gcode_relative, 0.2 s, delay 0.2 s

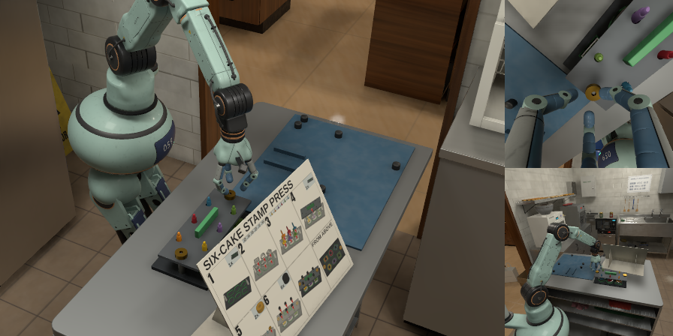R 412 -316 105, 0 -1 -100, -100 -9 0, 37, tips 0 -27 146, 25 12 146, -22 13 146. Base. Camera 859 -1611 1211, -23 76 -61, 95 31 2

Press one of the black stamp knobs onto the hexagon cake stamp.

G91 G1 X11.6 Y15.0 Z-0.9 A0.3 B0.0 C7.6 S39.8
